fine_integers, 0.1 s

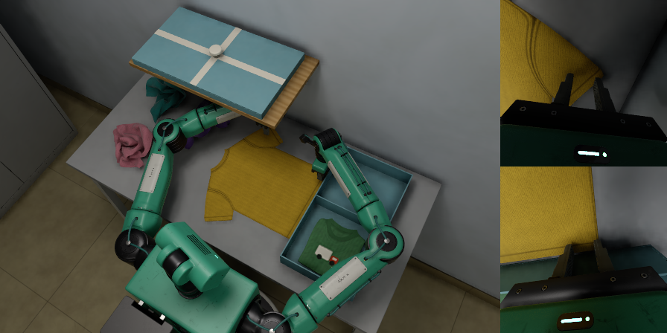R 659 -114 29, 0 0 -100, 100 2 0, 34. L 739 158 27, -1 0 -100, 100 0 -1, 34. Base. Camera -96 -393 1452, 39 32 -86, 52 -85 -8
65906,-11378,2864,-22012,-22389,9,3398,73899,15758,2679,-22113,-22207,80,3383,0,0,0

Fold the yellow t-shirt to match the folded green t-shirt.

65911,-11379,1858,-22013,-22376,-3,3398,73914,15756,2167,-22114,-22221,81,3383,3,5,-2
